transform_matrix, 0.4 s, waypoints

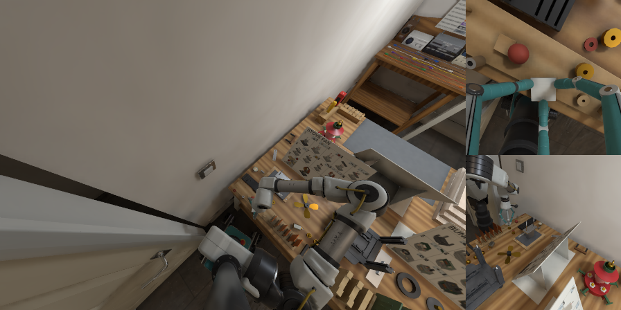R 284 -2 21, 0 0 -100, -27 -96 0, 33, tips 0 -24 199, 21 13 199, -18 10 198. Base. Camera 83 30 1024, 39 26 -88, 54 -84 0
matrix: 0.963 -0.269 0.002 0.284 -0.269 -0.963 0.003 -0.002 0.001 -0.003 -1.000 0.021; gripper: 0.033; thumb: 0.000 -0.024 0.199; index: 0.021 0.013 0.199; middle: -0.018 0.010 0.198
base: 0.000 0.000 0.000

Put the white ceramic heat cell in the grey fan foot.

matrix: 0.963 -0.269 0.002 0.293 -0.269 -0.963 0.002 0.003 0.001 -0.003 -1.000 0.051; gripper: 0.017; thumb: 0.000 -0.018 0.198; index: 0.013 0.007 0.197; middle: -0.011 0.006 0.196
base: 0.001 0.000 0.001
